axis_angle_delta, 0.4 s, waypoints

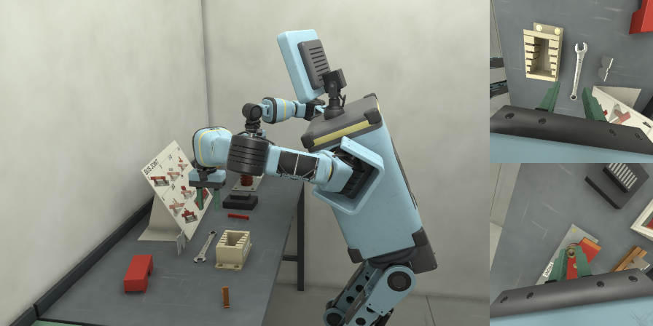R 463 -357 155, 1 2 -100, 69 72 2, 17. L 474 233 162, 0 0 -100, 100 -3 0, 43. Base. Camera 12 1521 724, 24 -93 -29, -97 -24 -4

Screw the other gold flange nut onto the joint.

right position: 2.5 -9.4 1.1; rotation: -0.05 -0.04 1.00 10.1; gripper: 1.4
left position: 0.0 -0.1 0.0
base: 0.0 0.0 0.0
